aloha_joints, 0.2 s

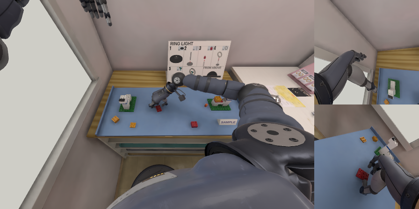R joints 52 58 -67 102 97 -55 -52, 473 -193 881, 4 3 -100, 13 99 3, 27, tips 16 18 106, 17 76 107, 6 43 74, -10 40 66, -21 39 60. L joints 115 -7 -76 41 67 -96 55, 649 -46 1311, 0 0 -100, -98 -18 0, 96, tips 15 12 123, 21 -106 124, 4 -106 125, -13 -107 122, -28 -104 102. Torso joints 727. Head -24 53. Camera 118 -30 1429, 55 -24 -80, -40 -92 0
[2.013, -0.129, -1.328, 0.712, 1.167, -1.670, 0.952, 1.00, 0.015, 0.012, 0.123, 0.021, -0.106, 0.124, 0.004, -0.106, 0.125, -0.013, -0.107, 0.122, -0.028, -0.104, 0.102, 0.899, 1.009, -1.175, 1.788, 1.690, -0.959, -0.906, 0.28, 0.016, 0.018, 0.106, 0.017, 0.076, 0.107, 0.006, 0.043, 0.074, -0.010, 0.040, 0.066, -0.021, 0.039, 0.060, 0.727, -0.411, 0.928]

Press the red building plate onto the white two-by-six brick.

[2.013, -0.128, -1.328, 0.714, 1.167, -1.671, 0.953, 1.00, 0.015, 0.012, 0.123, 0.021, -0.106, 0.124, 0.004, -0.106, 0.125, -0.013, -0.107, 0.122, -0.028, -0.104, 0.102, 0.869, 0.991, -1.183, 1.760, 1.677, -0.933, -0.932, 0.28, 0.016, 0.017, 0.106, 0.017, 0.076, 0.107, 0.006, 0.043, 0.074, -0.010, 0.040, 0.066, -0.021, 0.039, 0.060, 0.726, -0.411, 0.928]
